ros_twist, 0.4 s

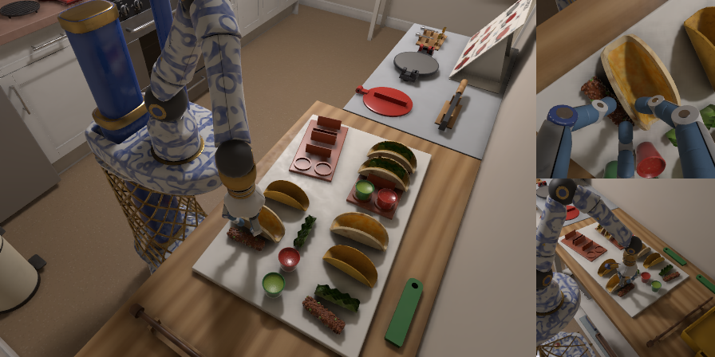R 408 -113 74, 0 14 -99, 86 51 7, 26, tips 0 -21 147, 18 10 146, -18 11 146. Base. Camera 715 -507 785, -36 56 -74, 84 55 1

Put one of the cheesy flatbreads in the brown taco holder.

twist: {linear: {x: -0.001, y: 0.002, z: -0.017}, angular: {x: 0.00, y: 0.00, z: 0.00}}
gripper: {position: 0.026}
thumb: {thumb_x: 0.000, thumb_y: 0.000, thumb_z: 0.000}
index: {index_x: 0.000, index_y: 0.000, index_z: 0.000}
middle: {middle_x: 0.000, middle_y: 0.000, middle_z: 0.000}
cmd_vel: {linear: {x: 0.000, y: 0.000}, angular: {z: 0.000}}
